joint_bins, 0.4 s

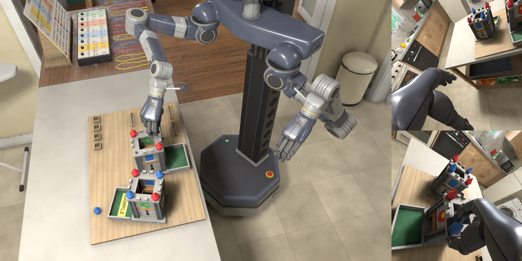R joints 32 103 -94 101 70 -56 47, 523 -35 192, 9 -4 -100, 86 51 6, 32, tips 15 24 124, 24 70 125, 6 71 126, -10 41 65, -22 40 59. L joints -78 -66 147 121 90 -113 5, 275 411 279, 0 0 -100, -100 0 0, 96, tips 15 12 123, 21 -106 124, 4 -106 125, -13 -107 122, -28 -104 102. Torso joints 544. Base. Camera 970 745 1219, -41 -49 -77, -74 67 -3

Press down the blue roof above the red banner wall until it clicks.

129 134 140 115 162 121 107 49 128 133 128 128 122 129 128 121 128 128 128 128 129 127 129 128 128 128 128 128 128 128 255 128 128 128 128 128 128 128 128 128 128 128 128 128 128 128 128 128 128 128
